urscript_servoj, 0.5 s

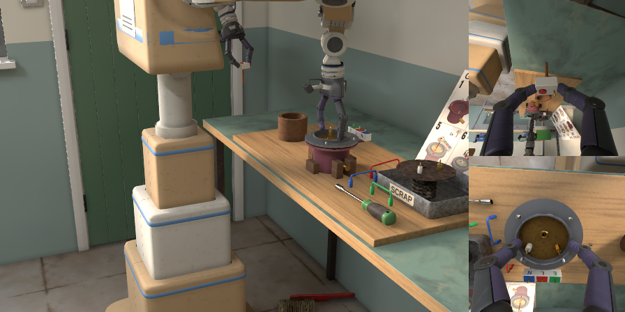R joints 95 43 -119 108 -64 -5 62, 351 -307 129, 1 0 -100, -1 100 0, 78, tips 0 -51 146, 0 44 146. L joints 84 71 -91 124 -59 6 -23, 331 270 218, 13 -46 -88, 97 26 0, 31, tips 0 24 146, 0 -23 146. Torso joints 626. Base. Camera -440 -1599 591, 34 88 -34, 93 -37 -1
servoj([1.6542, 0.7458, -2.0789, 1.8815, -1.1159, -0.0852, 1.0902]) # right
rq_move(98) # right
set_thumb([0.000, -0.051, 0.146]) # right
set_index([0.000, 0.044, 0.146]) # right
servoj([1.4688, 1.2394, -1.5848, 2.1556, -1.0300, 0.1019, -0.3940]) # left
rq_move(193) # left
set_thumb([0.000, 0.024, 0.146]) # left
set_index([0.000, -0.023, 0.146]) # left
set_torso([0.626])
set_base([0.000, 0.000, 0.0000])

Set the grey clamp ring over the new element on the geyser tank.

servoj([1.7118, 0.7606, -2.0545, 1.9286, -1.1740, -0.0482, 1.1251]) # right
rq_move(49) # right
set_thumb([0.000, -0.059, 0.146]) # right
set_index([0.000, 0.060, 0.146]) # right
servoj([1.4693, 1.2412, -1.5844, 2.1582, -1.0301, 0.1017, -0.3931]) # left
rq_move(223) # left
set_thumb([0.000, 0.012, 0.142]) # left
set_index([0.000, -0.007, 0.141]) # left
set_base([0.000, 0.000, 0.0001])
